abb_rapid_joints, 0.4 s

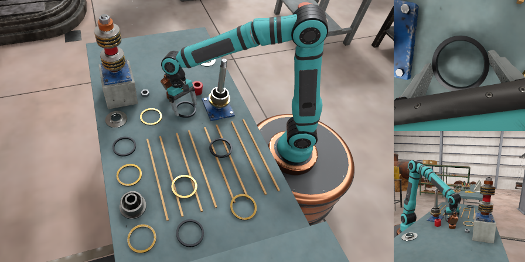R joints 26 9 111 15 77 35, 602 -199 27, -15 36 -92, 92 38 0, 97. Camera 890 746 1111, -22 -58 -79, -95 30 4
MoveAbsJ [26.0,9.5,111.4,15.5,77.1,35.5], vmax, fine, tool0;
g_MoveTo 96.8;

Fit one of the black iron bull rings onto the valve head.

MoveAbsJ [28.3,4.7,106.8,20.4,86.7,45.1], vmax, fine, tool0;
g_MoveTo 81.8;
